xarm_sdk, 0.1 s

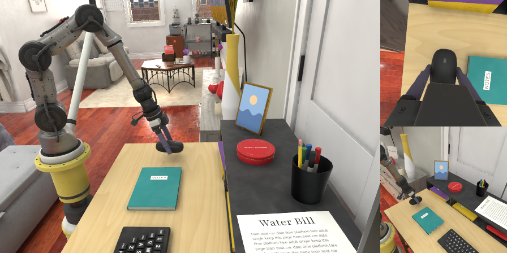R 344 156 58, 34 1 -94, 1 -100 -1, 62. Camera 502 -715 562, -8 90 -43, 100 6 -5
arm.set_servo_cartesian([344.4, 156.3, 58.4, -179.7, -19.9, 0.7])
arm.set_gripper_position(659)

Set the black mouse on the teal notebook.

arm.set_servo_cartesian([338.0, 112.0, 72.4, -180.0, -19.9, 0.8])
arm.set_gripper_position(554)
